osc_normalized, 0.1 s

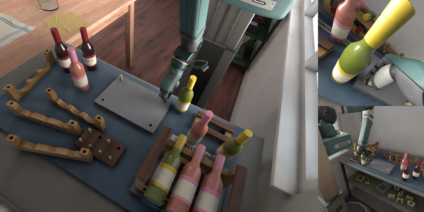R 394 -34 862, -2 0 -100, 99 -15 -2, 0, tips 15 36 124, 16 57 125, 7 45 63. Base. Camera 839 97 1427, -56 -19 -81, -49 86 13

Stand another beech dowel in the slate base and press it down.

[0.000, 0.000, 0.000, 0.000, 0.000, 0.000, 0.95, 0.000, -0.014, 0.001, 0.000, 0.015, 0.001, 0.000, 0.000, 0.000, 0.000, 0.000, 0.000]
